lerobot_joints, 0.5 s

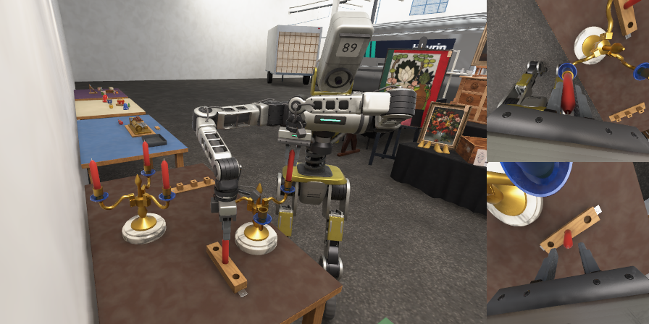R joints 91 57 -105 88 -89 76 104, 478 -340 913, 0 0 -100, 96 27 0, 40. L joints 111 -13 -90 99 108 -82 -75, 239 -143 1059, 1 -2 -100, -10 -100 2, 20. Torso joints 441. Base. Camera 1129 -233 1418, -92 -9 -38, -11 99 4
{"right_j1.pos": 90.6, "right_j2.pos": 57.5, "right_j3.pos": -104.6, "right_j4.pos": 87.7, "right_j5.pos": -89.1, "right_j6.pos": 75.8, "right_j7.pos": 104.5, "right_grip.pos": 36, "left_j1.pos": 110.8, "left_j2.pos": -12.7, "left_j3.pos": -89.5, "left_j4.pos": 98.5, "left_j5.pos": 108.5, "left_j6.pos": -82.2, "left_j7.pos": -75.2, "left_grip.pos": 18, "t1.pos": 440.9, "forward.pos": 0.0, "left.pos": 0.0, "turn_left.pos": 0.0}

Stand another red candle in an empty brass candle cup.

{"right_j1.pos": 90.6, "right_j2.pos": 57.4, "right_j3.pos": -104.6, "right_j4.pos": 87.6, "right_j5.pos": -89.0, "right_j6.pos": 75.9, "right_j7.pos": 104.5, "right_grip.pos": 36, "left_j1.pos": 110.5, "left_j2.pos": -13.1, "left_j3.pos": -91.4, "left_j4.pos": 98.9, "left_j5.pos": 107.8, "left_j6.pos": -80.3, "left_j7.pos": -75.1, "left_grip.pos": 15, "t1.pos": 440.8, "forward.pos": 0.0, "left.pos": 0.0, "turn_left.pos": 0.0}
